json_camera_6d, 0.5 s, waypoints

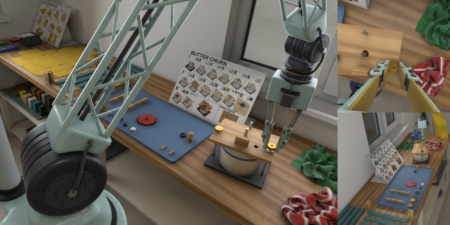R 354 102 912, -7 85 52, 86 31 -40, 27. Base. Camera 716, 7 -85 -53
{"arm": {"position": [0.354, 0.102, 0.912], "rotation": [0.500, -0.422, 0.756, 0.863, 0.315, -0.395], "gripper": 0.027}, "base": [0.000, 0.000, 0.000]}

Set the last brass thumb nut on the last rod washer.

{"arm": {"position": [0.354, 0.103, 0.913], "rotation": [0.974, -0.056, 0.219, 0.215, 0.528, -0.821], "gripper": 0.021}, "base": [0.000, 0.000, 0.000]}
